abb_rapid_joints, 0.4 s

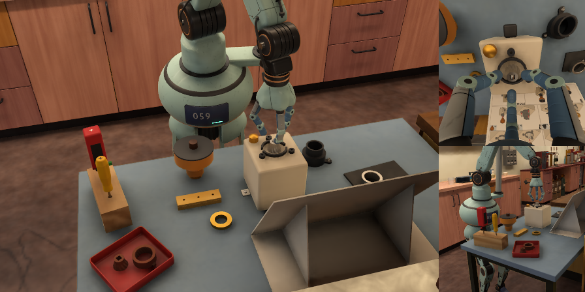R joints -24 15 115 -5 42 -41, 380 172 193, 1 1 -100, 38 93 1, 39, tips 0 -27 147, 24 13 147, -24 13 146. Torso joints 261. Base. Camera 1325 11 886, -79 2 -61, 4 100 -3
MoveAbsJ [-23.7,15.1,114.7,-4.8,42.0,-40.9], vmax, fine, tool0;
g_MoveTo 38.5;
Set_thumb [0.0,-27.4,147.0];
Set_index [23.7,13.3,146.6];
Set_middle [-23.8,13.3,146.5];
Set_torso [260.8];
Set_base [0.0,0.0,0.0];

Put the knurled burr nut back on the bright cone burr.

MoveAbsJ [-20.9,8.6,122.4,-5.2,41.1,-45.3], vmax, fine, tool0;
g_MoveTo 38.4;
Set_index [24.1,13.8,146.6];
Set_middle [-24.3,13.4,146.6];
Set_base [-0.2,-0.1,0.0];
